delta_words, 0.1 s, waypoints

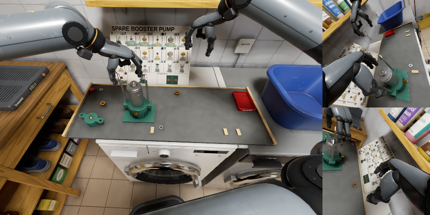R 139 270 499, 1 100 0, -74 1 68, 67, tips 16 5 124, 27 88 125, 6 89 125, -13 41 67. L -123 317 393, 0 100 -1, -84 0 -55, 73, tips 17 -2 123, 28 -90 125, 6 -91 124, -13 -40 66. Base. Head -12 52. Camera 546, 0 78 62, 100 0 0

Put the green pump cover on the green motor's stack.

R left 1 tipaway 0 open 1t500499500i500500500m500500500r500500500 L left 64 down 8 away 9 tipnear 1 ccw 12 open 1t500500500i500500500m500500500r500500500 B500500500 E497499
